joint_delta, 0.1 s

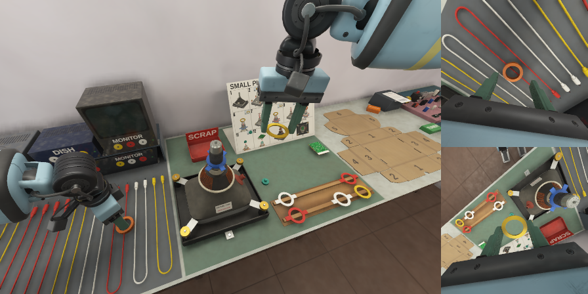R joints 142 30 -100 94 -67 92 -113, 501 -132 321, -1 0 -100, 8 100 0, 51. L joints 114 63 -108 121 -102 74 17, 413 300 60, 0 1 -100, 67 74 1, 67. Torso joints 407. Base. Head 0 44. Camera 195 -1 556, 72 0 -70, -1 -100 0

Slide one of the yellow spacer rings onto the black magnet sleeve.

R511422527446525518487488 L500501500500501500499500 B500500500
